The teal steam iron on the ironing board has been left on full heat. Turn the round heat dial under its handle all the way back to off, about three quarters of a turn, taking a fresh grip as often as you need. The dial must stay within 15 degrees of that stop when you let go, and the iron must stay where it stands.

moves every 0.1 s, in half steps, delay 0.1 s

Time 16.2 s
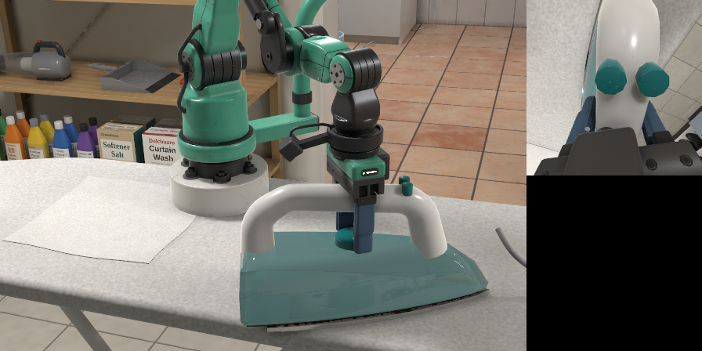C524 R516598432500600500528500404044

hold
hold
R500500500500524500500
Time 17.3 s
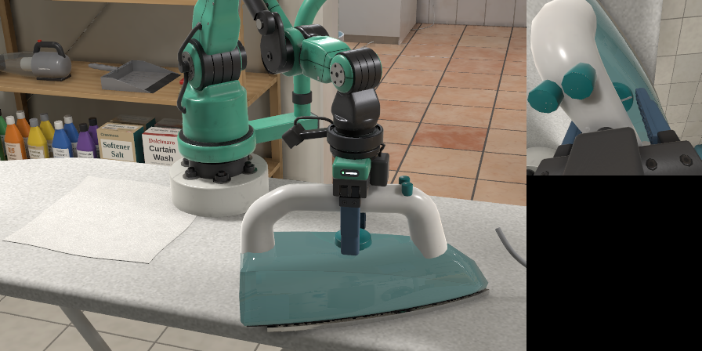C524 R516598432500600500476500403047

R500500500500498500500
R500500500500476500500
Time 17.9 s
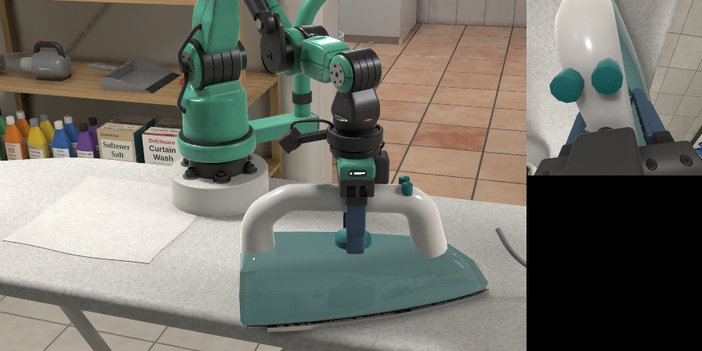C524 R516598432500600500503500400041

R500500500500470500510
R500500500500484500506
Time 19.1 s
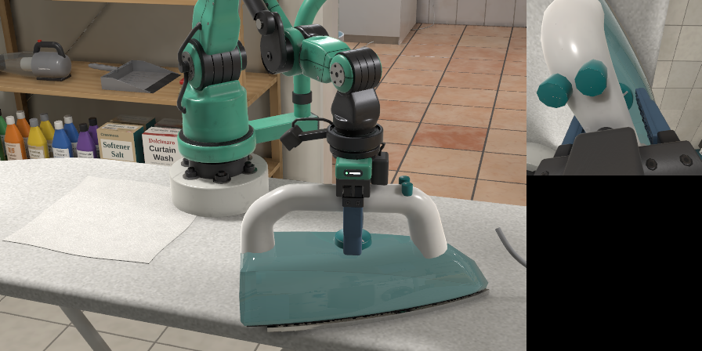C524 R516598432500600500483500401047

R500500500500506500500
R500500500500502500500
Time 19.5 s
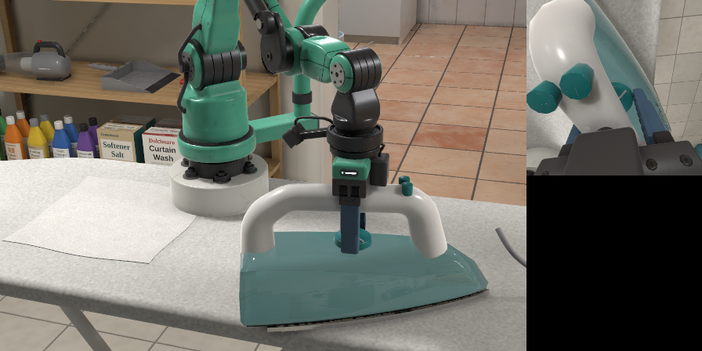C524 R516598432500600500476500403041

R500500500500454500492
R500500500500444500500
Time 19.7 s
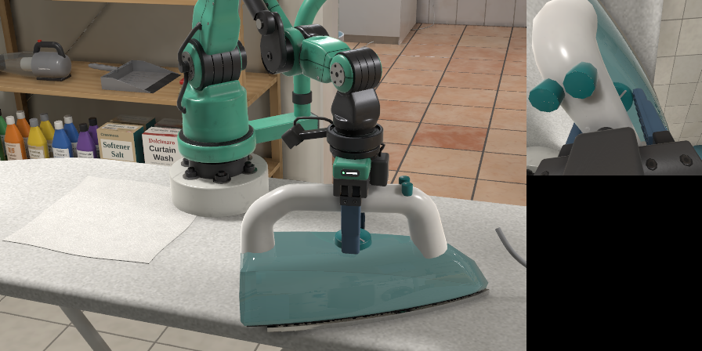C524 R516598432500600500482500402041

R500500500500446500500
R500500500500456500500
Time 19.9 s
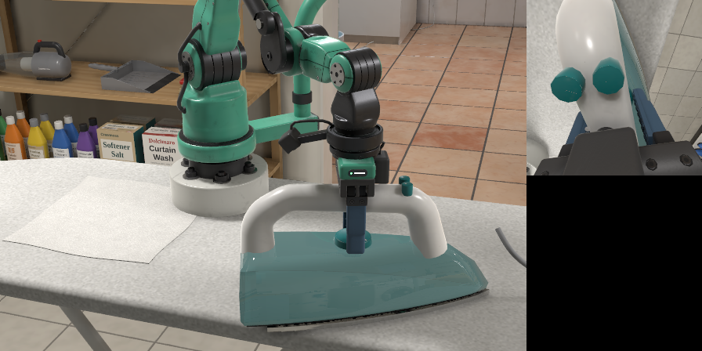C524 R516598432500600500503500400041

R500500500500470500510
R500500500500484500506
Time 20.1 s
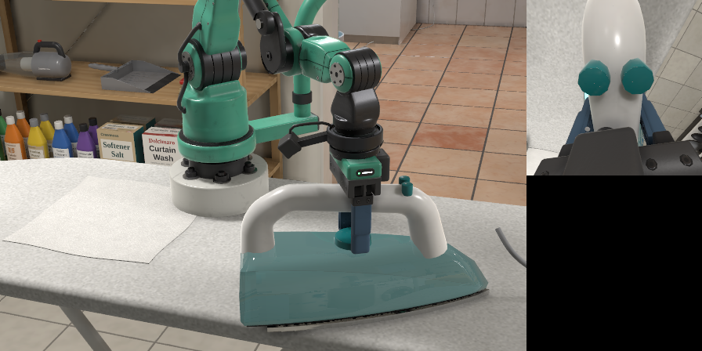C524 R516598432500600500520500402041

R500500500500494500500
R500500500500498500500
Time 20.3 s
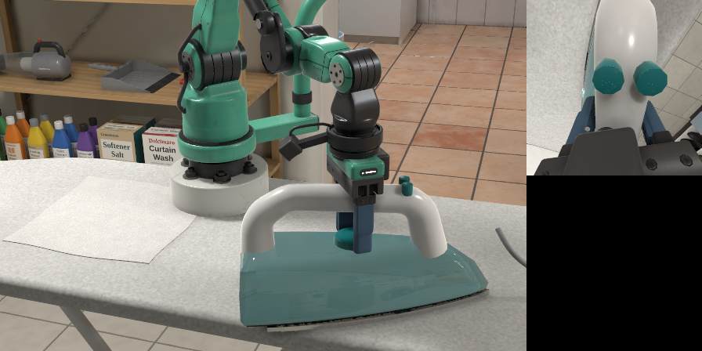C524 R516598432500600500527500404041

R500500500500502500500
R500500500500522500500
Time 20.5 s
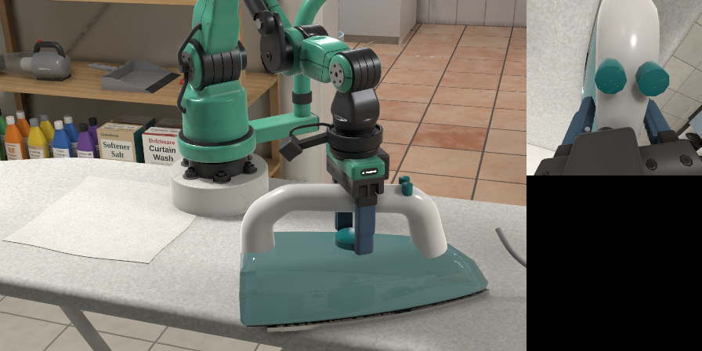C524 R516598432500600500528500404047

R500500500500546500500
R500500500500556500500
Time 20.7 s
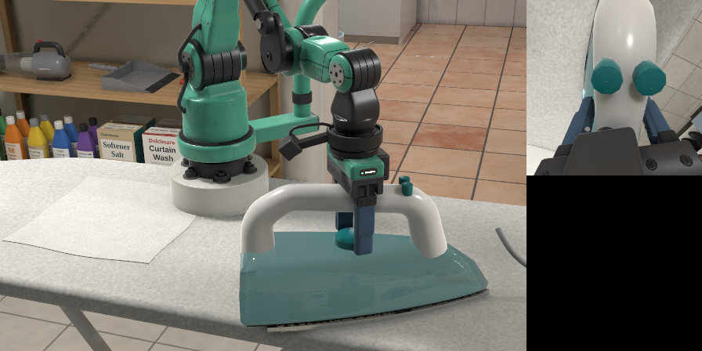C524 R516598432500600500522500402047

R500500500500556500500
R500500500500546500500
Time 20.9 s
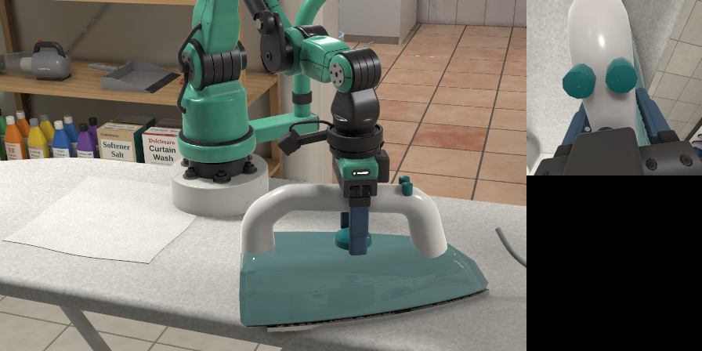C524 R516598432500600500501500400047

R500500500500530500489
R500500500500516500500
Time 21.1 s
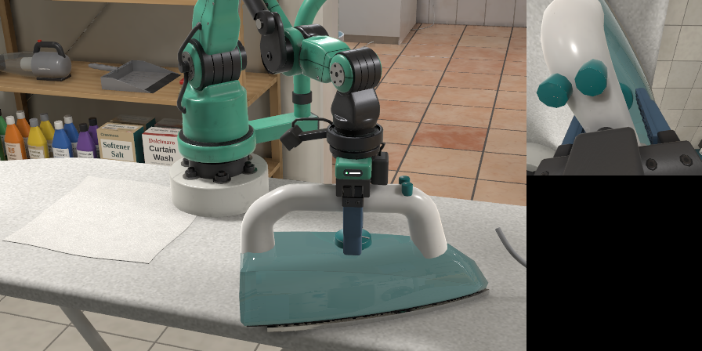C524 R516598432500600500483500401047

hold
R500500500500502500500
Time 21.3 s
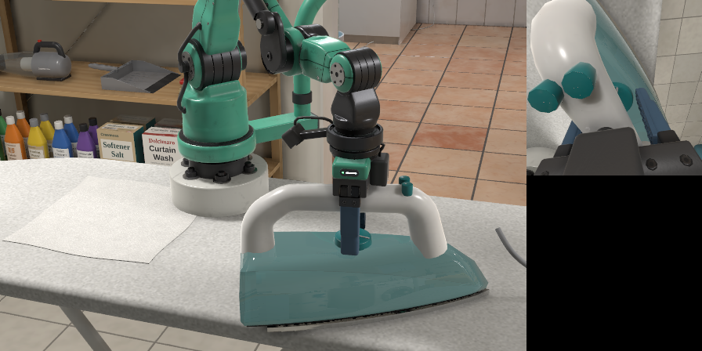C524 R516598432500600500476500403047

R500500500500498500500
R500500500502478500500
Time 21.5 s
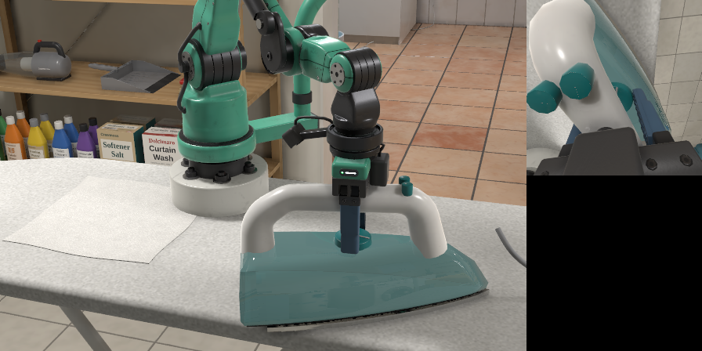C524 R516598432500600500476499403041

R500500500500456500493
R500500500500446500500
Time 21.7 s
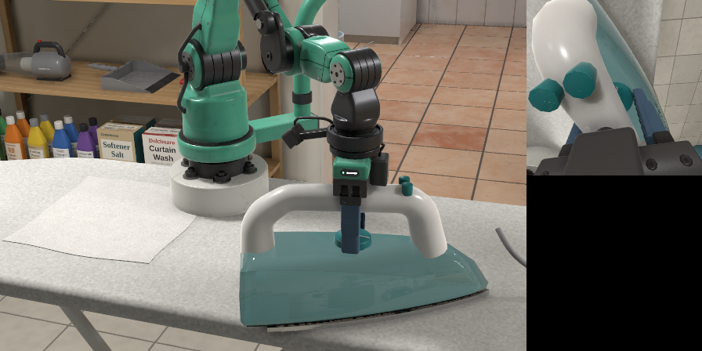C524 R516598432500600500482500402041

R500500500500446500500
R500500500500456500500
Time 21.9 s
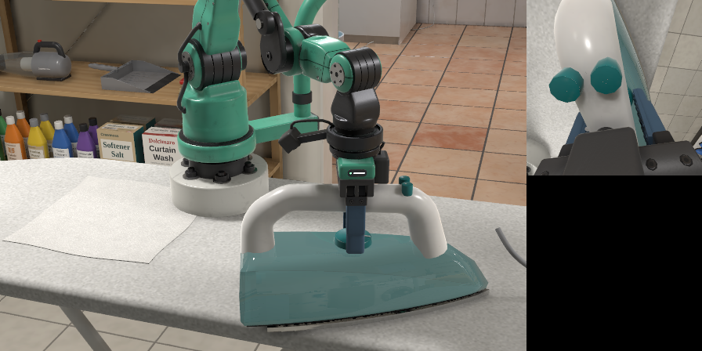C524 R516598432500600500502500400041

R500500500500470500500
R500500500500484500500
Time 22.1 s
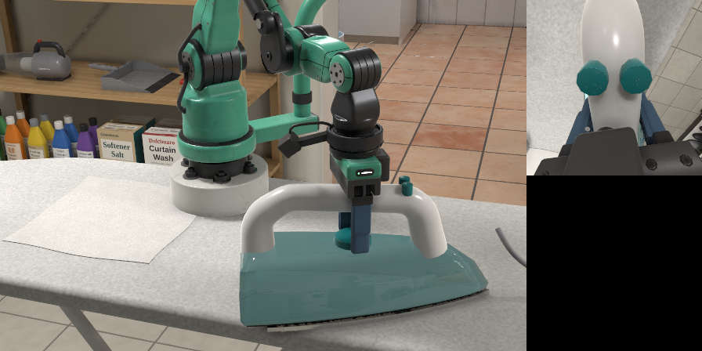C524 R516598432500600500520500402041

R500500500500494500510
R500500500500498500506
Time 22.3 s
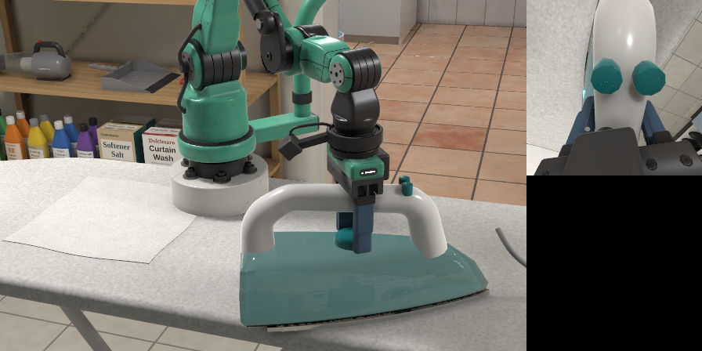C524 R516598432500600500526500404041

hold
hold
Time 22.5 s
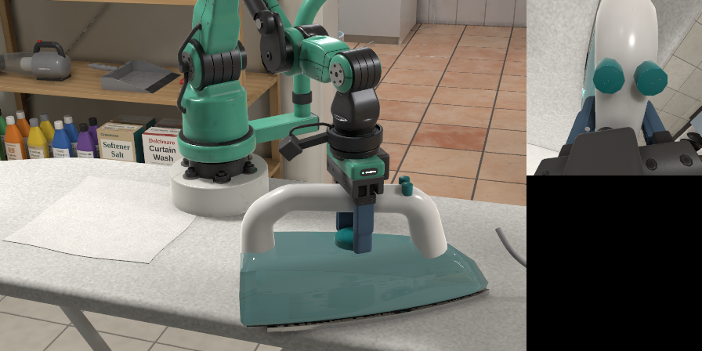C524 R516598432500600500527500404041

hold
hold
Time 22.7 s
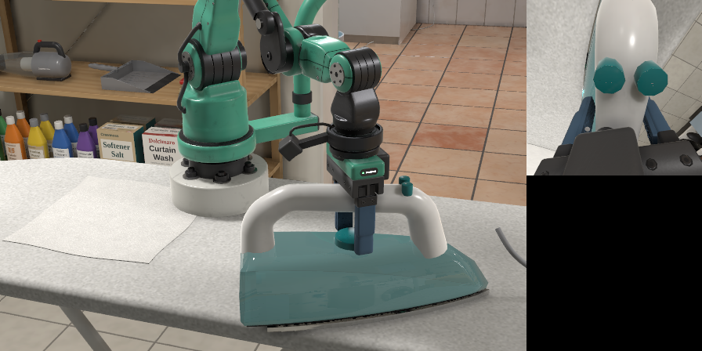C524 R516598432500600500527500404047

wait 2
R500490500500504500529
R500478500500510500500
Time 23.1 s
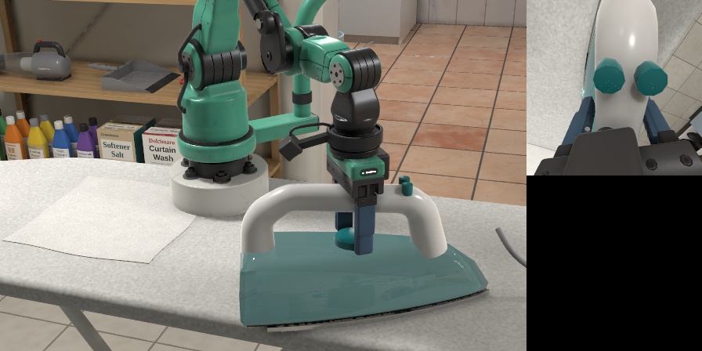C524 R516597432500600500527500404047

R500462500500516500500
R500446500500522500500
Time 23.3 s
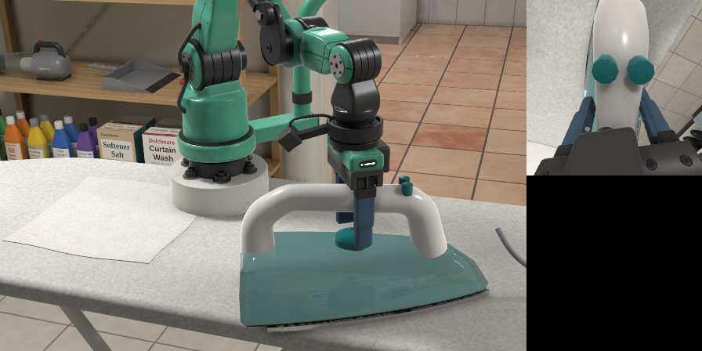C524 R516594432500600500522500403047

R500434500500528500500
R501428504500530500500
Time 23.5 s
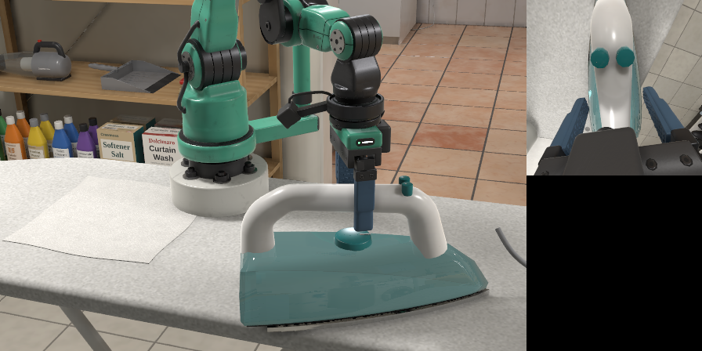C524 R516588432500600500513500401074

R498434527500520500500
R496448549
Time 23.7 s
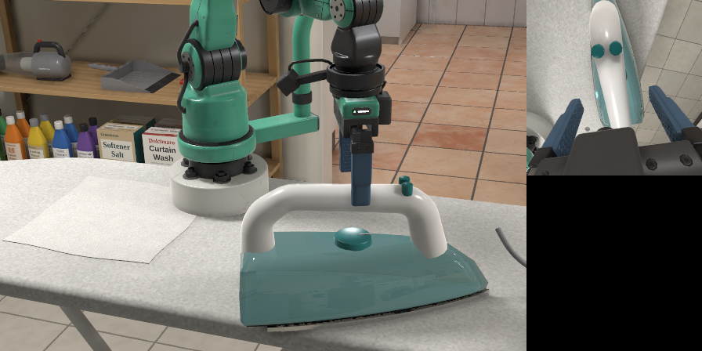C524 R516580433500600500503500400076

R495462568
R492476576
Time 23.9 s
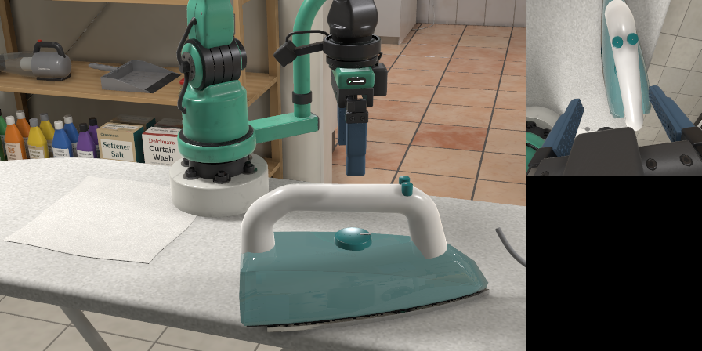C524 R516575439500600500502500400076

R491484581
R492490574
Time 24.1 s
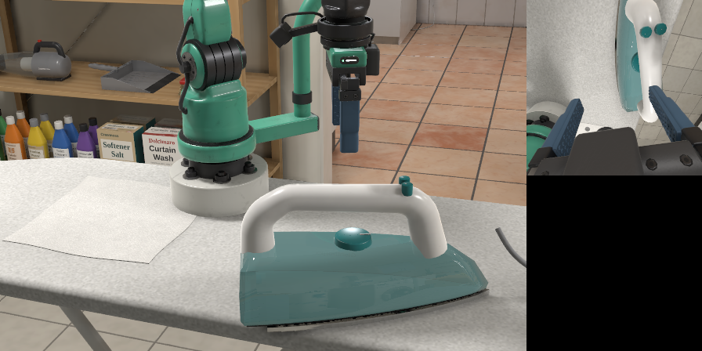C524 R515572448500600499502500400076

R494496564
R496500549
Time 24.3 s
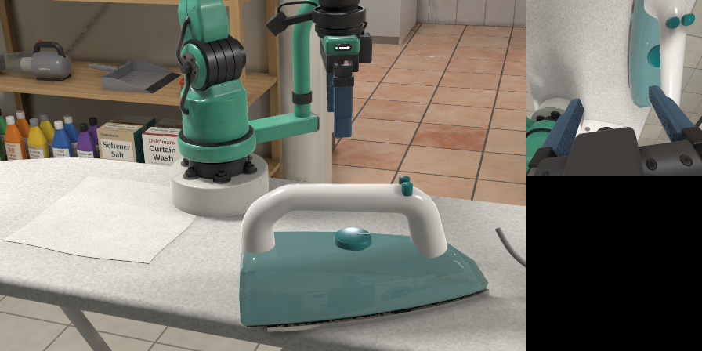C524 R514571456500600499502499400076

R496500527
R498500511
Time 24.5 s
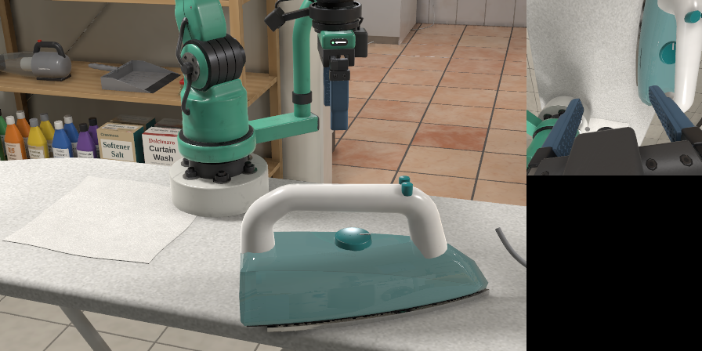C524 R513571460500600499502499400076

hold
hold
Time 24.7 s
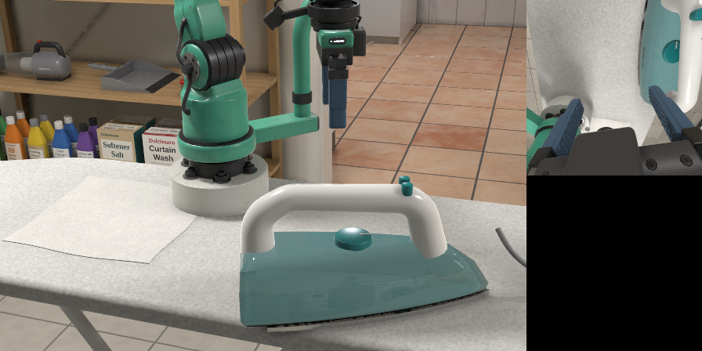C524 R513571461500600500502500400076

hold
hold
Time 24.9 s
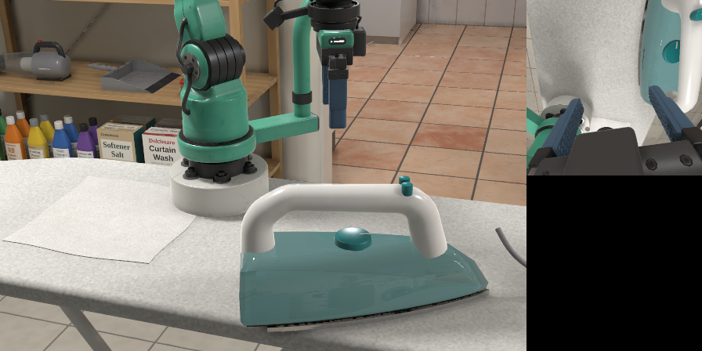C524 R513571461500600500502500400076

hold
hold
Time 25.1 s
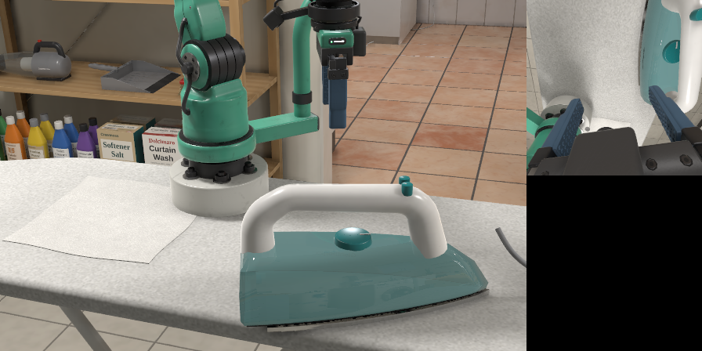C524 R513571461500600500502500400076

hold
hold
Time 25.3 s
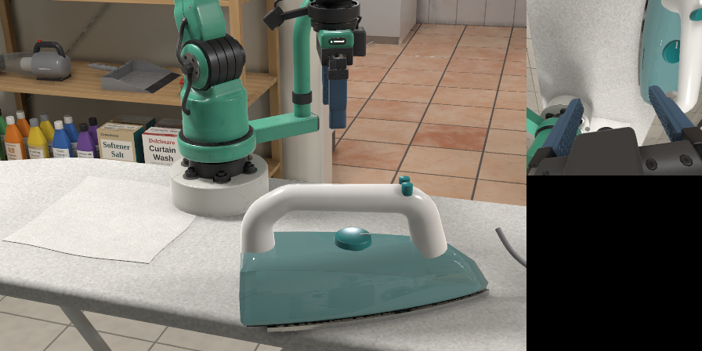C524 R513571461500600500502500400076

done
